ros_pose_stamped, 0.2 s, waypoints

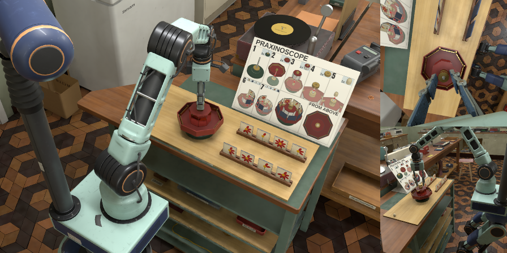R 536 47 959, 0 -1 -100, -89 -46 0, 39. Base. Camera -506 -549 1996, 61 38 -70, 53 -85 0
pose: {position: {x: 0.5355, y: 0.0472, z: 0.9591}, orientation: {x: 0.853, y: -0.521, z: 0.002, w: 0.003}}
gripper: {position: 0.0388}
base: {forward: 0.0000, left: 0.0000, turn_left: 0.000}

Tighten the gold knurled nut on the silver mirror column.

pose: {position: {x: 0.5355, y: 0.0478, z: 0.9584}, orientation: {x: 0.950, y: -0.312, z: -0.002, w: 0.003}}
base: {forward: 0.0001, left: -0.0005, turn_left: 0.000}
